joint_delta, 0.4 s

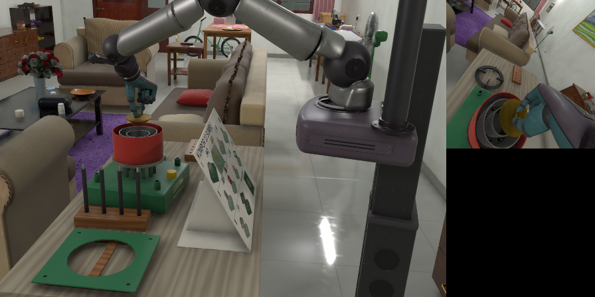R joints -26 64 -38 63 -3 67 102, 658 -40 271, 0 0 -100, -10 -99 0, 4, tips 15 33 124, 16 58 125, 6 45 63, -10 43 56, -22 42 51. Torso joints 859. Base. Camera -3 1185 666, 28 -89 -35, -95 -31 3

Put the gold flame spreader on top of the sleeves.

R500540509486510481522496t501510496i502490496m500500500r500500500l501500501
